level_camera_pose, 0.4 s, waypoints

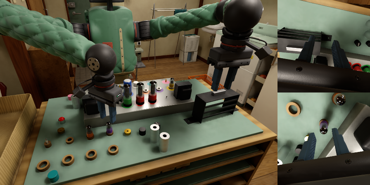R -106 378 466, 0 100 -1, -83 1 55, 35. L 263 260 476, 0 100 0, -97 0 -25, 36. Base. Camera 470, 0 51 86, 100 0 0
R473595367500600499417501555035 L566565369500600500403500475036 B500500500

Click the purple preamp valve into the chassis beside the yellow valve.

R474604367500600500417500555035
